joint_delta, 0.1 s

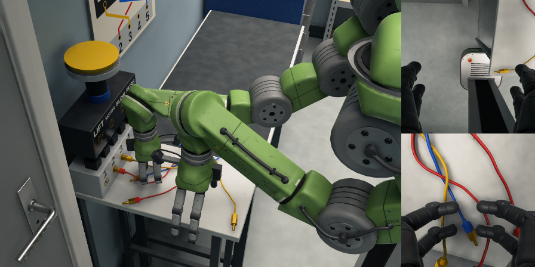R joints -18 20 23 52 138 122 43, 543 -46 14, -7 -2 -100, -39 92 1, 21, tips 18 -18 131, 18 19 130, -18 18 130, -18 -24 132. L joints -9 -57 96 78 110 159 -150, 357 152 187, 0 0 -100, 0 -100 0, 126, tips 18 74 147, 18 -74 147, -18 -74 147, -18 74 147. Torso joints 748. Base. Camera 186 722 932, 21 -71 -67, -95 -30 3

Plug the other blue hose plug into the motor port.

R500508486493511480512501t500500500i500501500m500503501r500498500 L500501500499500500500500 B500500500
